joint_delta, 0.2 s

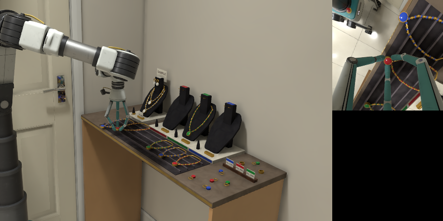R joints 70 44 -97 113 68 -76 79, 496 -153 38, 0 1 -100, 99 -12 -1, 18, tips 0 -14 199, 14 8 199, -13 8 199. Torso joints 495. Base. Camera -541 -1544 722, 66 68 -32, 72 -69 4

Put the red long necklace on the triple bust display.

R503501500502503498500485t500511497i483490493m516490494
